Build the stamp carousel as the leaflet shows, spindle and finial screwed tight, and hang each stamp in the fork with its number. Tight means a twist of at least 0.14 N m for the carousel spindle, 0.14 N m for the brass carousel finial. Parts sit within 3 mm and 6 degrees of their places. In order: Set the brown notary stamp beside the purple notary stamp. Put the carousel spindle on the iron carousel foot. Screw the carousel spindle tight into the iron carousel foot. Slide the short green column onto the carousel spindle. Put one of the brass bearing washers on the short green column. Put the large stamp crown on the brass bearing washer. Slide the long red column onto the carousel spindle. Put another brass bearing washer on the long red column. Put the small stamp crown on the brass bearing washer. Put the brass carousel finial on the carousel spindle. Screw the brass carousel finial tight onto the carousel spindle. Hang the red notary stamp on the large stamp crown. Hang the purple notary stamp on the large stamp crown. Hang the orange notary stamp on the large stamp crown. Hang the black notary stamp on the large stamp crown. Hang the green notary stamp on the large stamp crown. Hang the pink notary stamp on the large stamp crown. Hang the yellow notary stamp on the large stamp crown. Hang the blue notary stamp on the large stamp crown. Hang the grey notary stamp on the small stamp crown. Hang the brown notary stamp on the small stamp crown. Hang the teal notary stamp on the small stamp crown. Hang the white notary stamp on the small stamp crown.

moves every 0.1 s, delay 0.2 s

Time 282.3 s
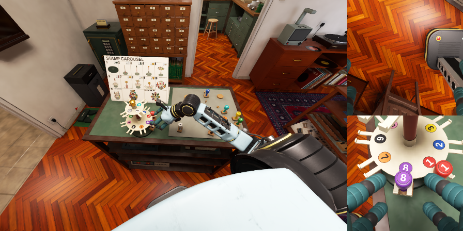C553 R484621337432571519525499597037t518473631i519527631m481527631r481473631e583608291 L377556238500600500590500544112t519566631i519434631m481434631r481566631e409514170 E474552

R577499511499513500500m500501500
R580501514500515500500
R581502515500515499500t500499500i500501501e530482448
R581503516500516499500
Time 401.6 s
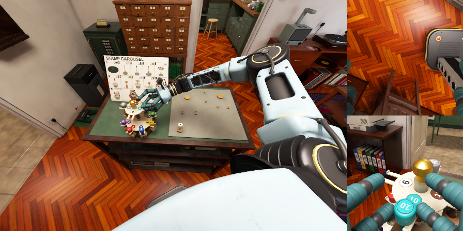C553 R469601345411526463462501593042t519471631i519529631m481520629r481480629e571545329 L377556237500600500590500544112t519566631i519434631m481434631r481566631e409514169 E474552

Ri500501500m500508501r500492501
Rm500507500
Rm500505500
Rr500497500
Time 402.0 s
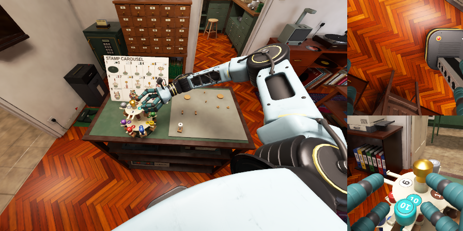C553 R469601345411526463462501593044t519470631i519530631m481527631r481473631e572545329 L377556237500600500590500544112t519566631i519434631m481434631r481566631e409514169 E474552

hold
Rr500499500
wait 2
R508494502
R515488505t500504500i500496500m500496500r500504500
R525483508t500503499i500494499m500495499r500505499e522497493
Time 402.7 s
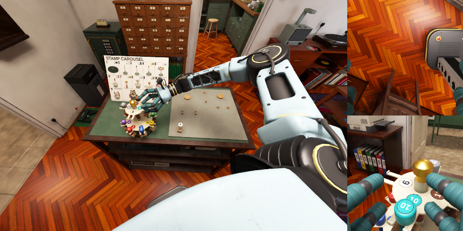C553 R469601345411526463462501593044t519470631i519530631m481530631r481470631e572545329 L377556237500600500590500544112t519566631i519434631m481434631r481566631e409514169 E474552

R532484508500501500500t500503500i500496500m500496500r500504500
R545501505500503500500t500503499i500495499m500496499r500504499e537509487
R556521499500505500500t500499500i500500501m500501500r500499500e544518482
R563537493500506501500t500503500i500495499m500495499r500504499e549528477
